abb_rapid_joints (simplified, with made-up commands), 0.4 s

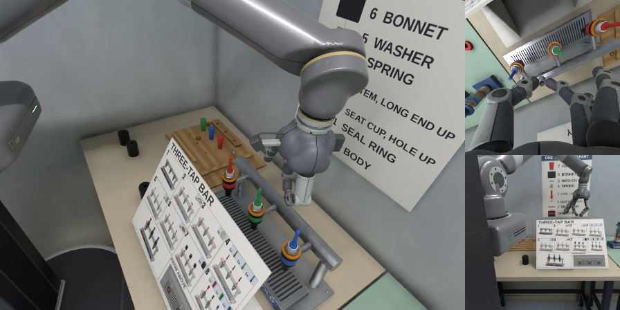R joints 6 54 -30 64 -126 -83 88, 712 -237 278, 1 7 -100, 18 98 7, 11, tips 0 -19 175, 30 101 173, 0 16 178, -30 100 173. Torso joints 886. Camera 473 -584 703, 22 73 -65, 97 -24 6
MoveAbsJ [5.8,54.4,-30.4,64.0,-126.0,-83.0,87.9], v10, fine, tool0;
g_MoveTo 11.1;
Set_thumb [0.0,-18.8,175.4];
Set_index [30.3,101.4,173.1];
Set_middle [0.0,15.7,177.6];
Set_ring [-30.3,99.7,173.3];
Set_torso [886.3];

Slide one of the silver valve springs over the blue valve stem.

MoveAbsJ [12.7,58.3,-31.0,56.3,-123.1,-87.4,89.6], v200, fine, tool0;
g_MoveTo 0.0;
Set_thumb [0.0,-14.3,174.6];
Set_index [30.3,101.0,173.3];
Set_middle [0.0,9.4,175.9];
Set_ring [-30.3,99.8,173.3];
